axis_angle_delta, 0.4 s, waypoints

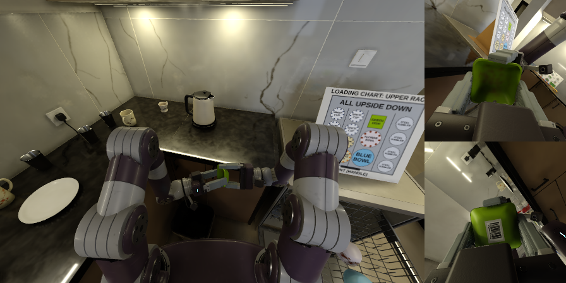R 357 -41 960, 8 100 -6, -51 -2 -86, 71. L 354 -34 957, 33 -94 -1, -84 -29 46, 71. Base. Head 0 43. Camera 25 0 1463, 73 0 -68, 0 -100 0

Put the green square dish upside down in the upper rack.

right position: 0.0 0.0 -0.1; rotation: 0.20 0.98 0.08 0.1; gripper: 6.1
left position: 0.0 0.0 0.0; rotation: 0.05 0.99 0.15 0.2; gripper: 8.8
base: 0.0 0.0 0.0
